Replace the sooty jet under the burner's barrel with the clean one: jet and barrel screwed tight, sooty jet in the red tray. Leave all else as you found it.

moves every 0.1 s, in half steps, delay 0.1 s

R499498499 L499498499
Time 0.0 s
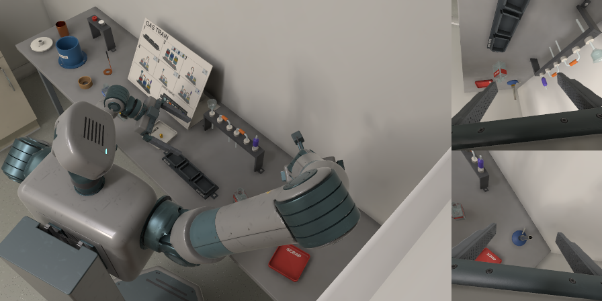C553 R568748423530582549594465501128e535633331 L466783483578562492519489598128e356803479

R497494497e502496504 L499494499
R497482497e502484504 L499482499e500484500
R497466497e503468503 L499466499e500468500
R497448497e496450507 L497448497e501452501
R499432499e490440505 L496434499e505442507
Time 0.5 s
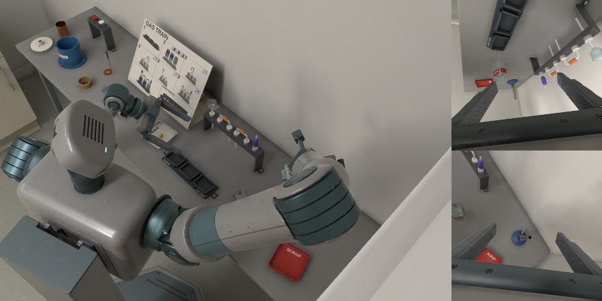C553 R568744423530582549594465501128e534628331 L466779483578562492519489598128e357799479

R499430499e492438500 L496432499e505438507
R497436500e499442501 L497436500e502440504
R497440500e501444501 L499440499e501442501
R499442499e503446503 L499442499e501444501
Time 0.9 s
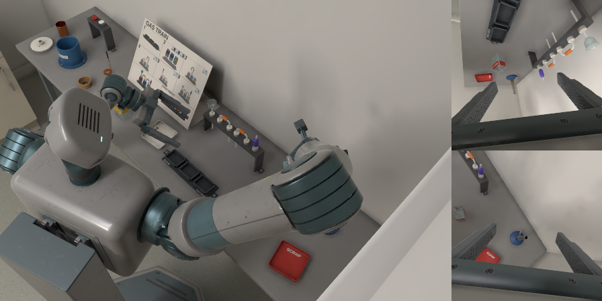C553 R568734423530582549594465501128e533619331 L466769483578562492519489598128e357789480

R499442499e503446503 L499444499e500444500
R497444497e503446503 L497444497e499446499
R497446497e504446504 L497446497e499446499
R497454497e513450506 L497454497e495450493
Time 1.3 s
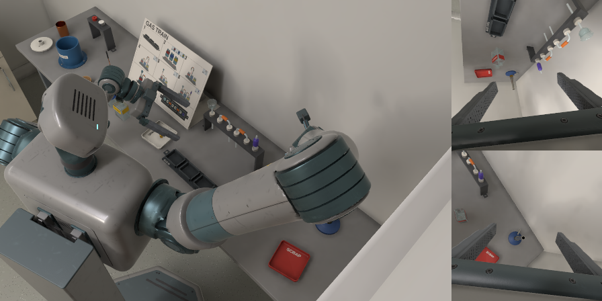C553 R568726423530582549594465501128e533610331 L466761483578562492519489598128e357780480

R497468497e519466503 L499468499e495464490
hold
L499494499
hold
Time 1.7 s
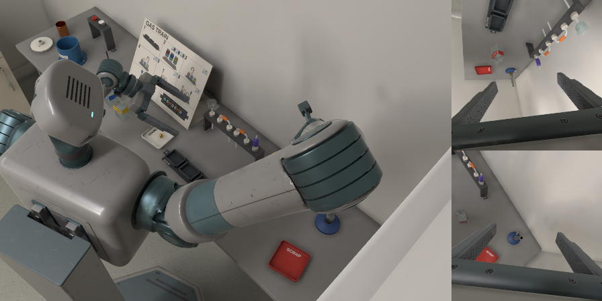C553 R568721423530582549594466501128e535606331 L466756483578562492519489598128e356776479

hold
hold
B500504500
B501514500
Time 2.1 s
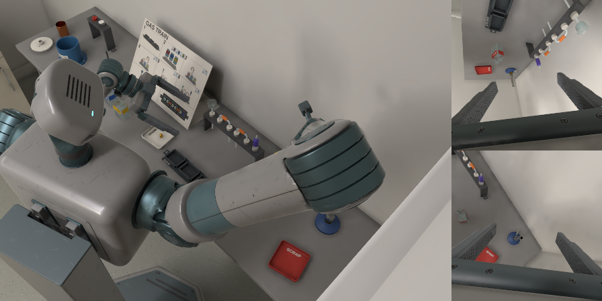C553 R568721423530582549594466501128e534605331 L466756483578562492519489598128e356776479

R494496500 B502528500
B503541499
B504552499
B504558500
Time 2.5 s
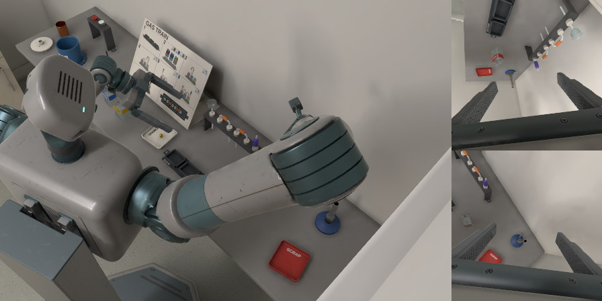C553 R554721431530582549594466501128e520605340 L452756491578563492519489598128e341776487

B504560500
B504559499
B504554499
B503545500
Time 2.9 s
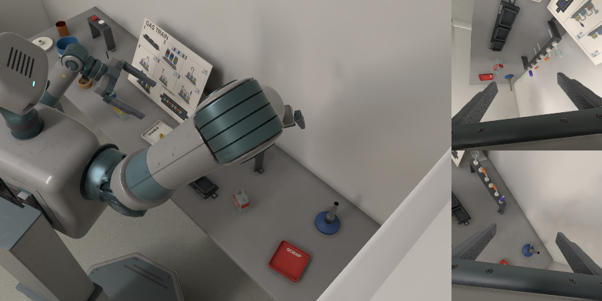C553 R531721445530582548594465501128e498605352 L429756504578562492519489598128e320776500

B502534500
B501522500
hold
hold
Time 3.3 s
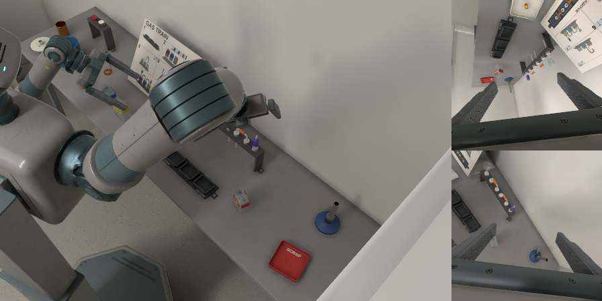C553 R521720450530582548594465501128e489605357 L419756510578562492519489598128e311776506

hold
hold
hold
hold
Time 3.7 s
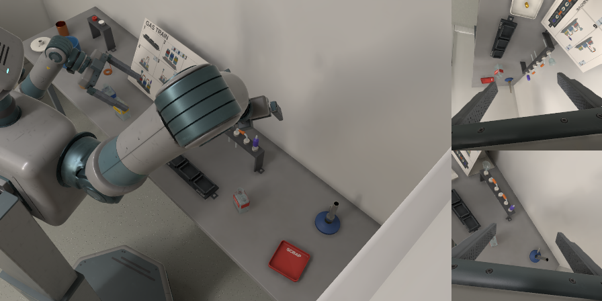C553 R524721449530582549594466501128e489605357 L422756508578563492519489598128e311776505

hold
hold
hold
R500502497501500501500 L500498500501500501493
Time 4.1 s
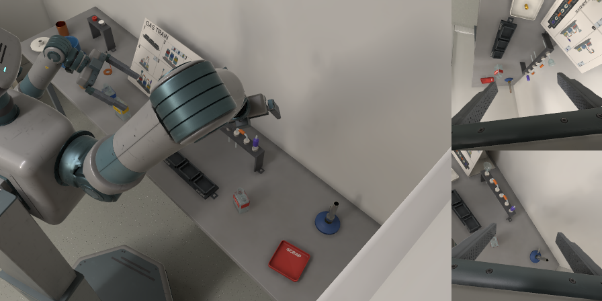C553 R522721449530582548594465501128e489605357 L421756509578562492519489598128e311776505

R499512501505504507500e533528484 L492498512510504507500
R495526509509506514500e566558466 L480498531520510513486
R491548519517510526500e600596453 L467496551534518523500
R487572526523514537497e624628451 L458496570544524532484
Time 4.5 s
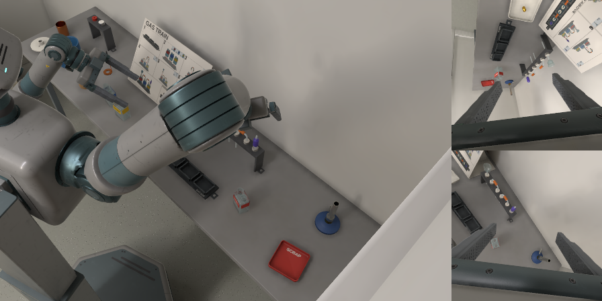C553 R522723450527582550595470498128e497613353 L419756512575566494523484596107e311771510

R480594536526516546500e639666451 L451498583551530539500
R472606545528516550497e641696455 L449500591554534544485e487394586
R461612554528514550500e632720466 L445502593554538547500e477376587
R449610562526512546500e614734477 L442504596552540550494e470366583
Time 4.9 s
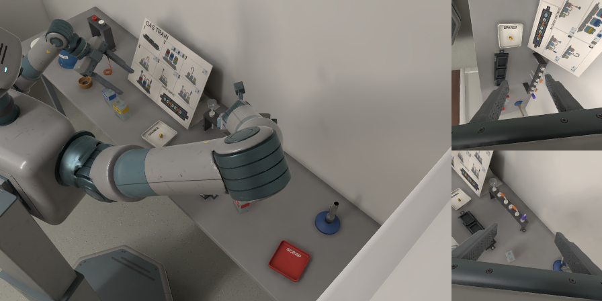C553 R519741458509578562599499486123e519641345 L411756527556583505547463580076e308755524

R438606568525508541500e594746489 L438508598549540550500e469360575
R430598571524504536497 L438510598545540552500e480376560
R428584570521500527500 L443510586536538547500e489398544
R432572562518500522500 L451510574530534541500e497416533
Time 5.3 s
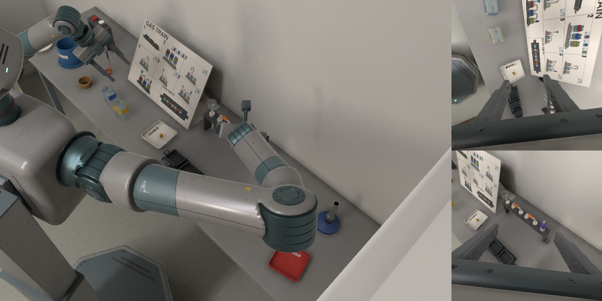C553 R509758469495570571596522485120e533681344 L402758543534593517574463557070e304735535

R433564561515498516500e499742513 L459510563526530537500e497430527
R422560567518496513500e483738530 L464508554521526533500e501436523
R407558578517494511500e470734554 L468506544517520526500e501440517
R393556584517494508500 L479504529511514518500e502458513
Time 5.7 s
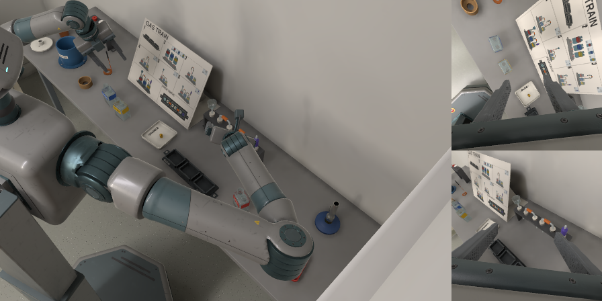C553 R500767478489564576594531488120e531719347 L397760551520595525586471541070e304724538

R385550587516494504500
R378544583513494501500
R375538578510494498500
R371532569505496494500e417654608
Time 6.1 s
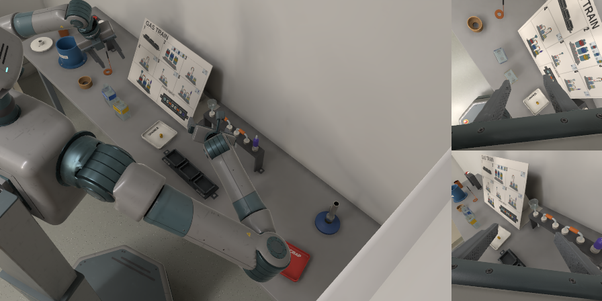C553 R482776492485557581594534494120e522750361 L396760554516595527590475536070e304721539

R370530562502498489500e406646615
R367528557499502486500
R367528554498504482500
R367524554495506476500e372610640
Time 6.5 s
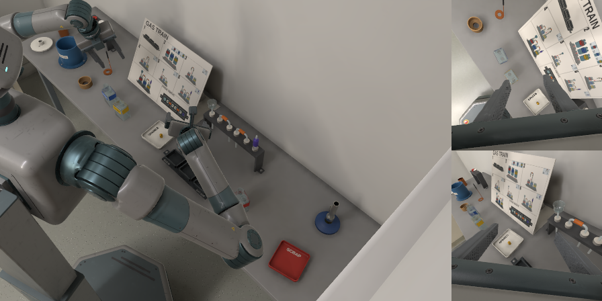C553 R461782503488557581596528495120e506773380 L396760554516595527590475536070e304721539

R368522555494506471500e362596645
R369518557494506468500e356578645
R371518555494506468500e359556639
R376516552492504471500e368538629
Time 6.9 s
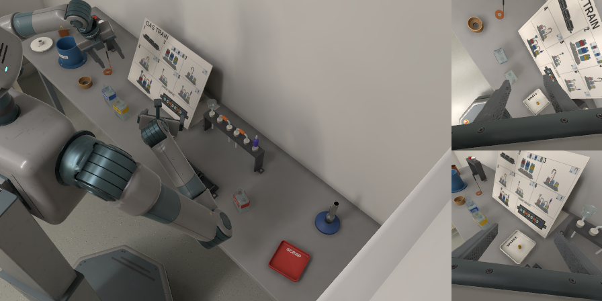C553 R440786512500560580599512491120e484787403 L395760554516595527590475536070e304721539

R386514545492502473500e382522611
R405512533492500482500e408512586
R429508522494498489500e433504561
R457504509
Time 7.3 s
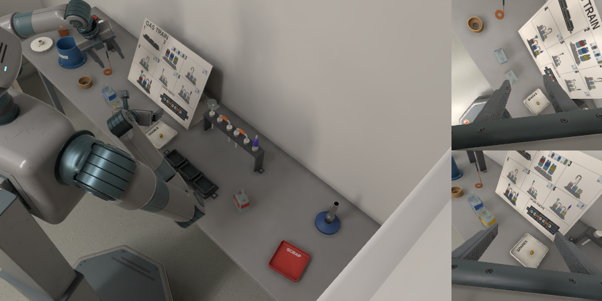C553 R422788520510563577599498490120e467790418 L395760554516595527590475536070e304721539

hold
hold
hold
hold
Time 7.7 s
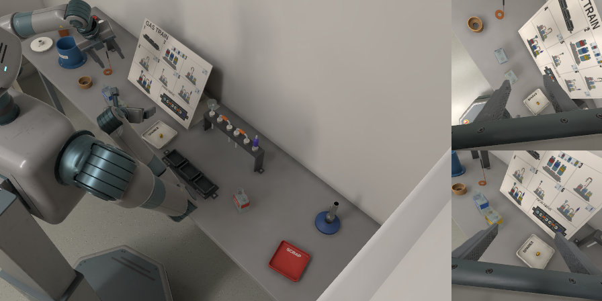C553 R418789521510564576599496490120e465790420 L395760554516595527590475536070e304721539

hold
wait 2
L500496494
R501498496
hold
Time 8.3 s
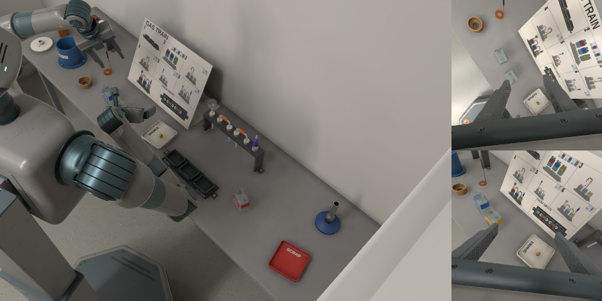C553 R418789521510564576599496490120e465790420 L395760554516595527590475536070e304721539

hold
hold
B500499497
B501496490
B503492480
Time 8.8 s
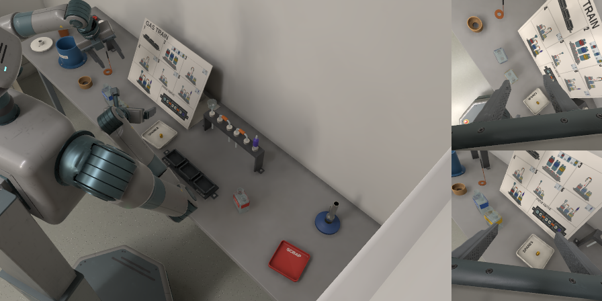C553 R421789519511564576599496488120e466790419 L399760553517595526590475534070e306721540

R506498497500500500500 B504487470
B505483461
B506480452
B507477444
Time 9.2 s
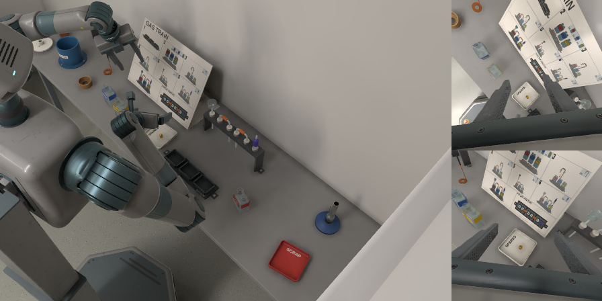C553 R442789512519564574597496478120e475790406 L423760548519595525594475525070e330721545

B507474437
B508471431
B508469426
B508467423
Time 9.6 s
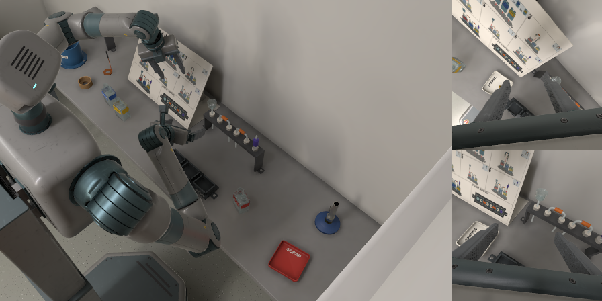C553 R476789493534564569591496458120e487790383 L465760532524595520597475505070e374721548

B508467421
B509466420
B509467420
B508467423
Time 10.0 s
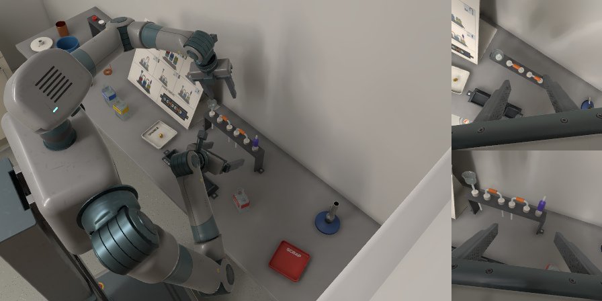C553 R511789461550564559578496438120e495790352 L510760502528595514595475482070e425720539

B508469426
B508471430
B507473434
B506475441
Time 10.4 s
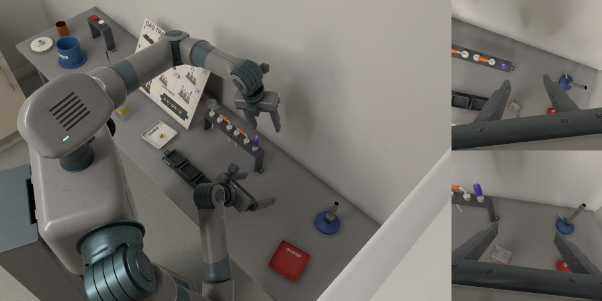C553 R535789426561564547563496423120e496790323 L543760466530595508589475462070e468720521

B506479449
B505483458
B504487467
B503490477
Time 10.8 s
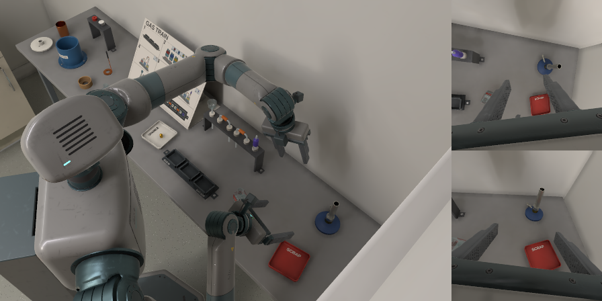C553 R546789401567564538552497414120e493790306 L559760439531595504583475449070e492720506

B502494487
hold
L497498500
hold
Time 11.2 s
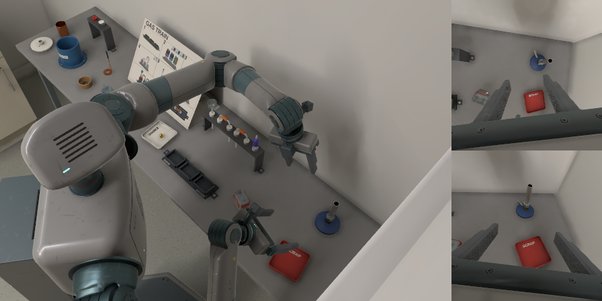C553 R547789398568564537550496414120e493790302 L561760437531595503582475448070e496720503

hold
hold
hold
R511508502503498497500 L510508492500500503497
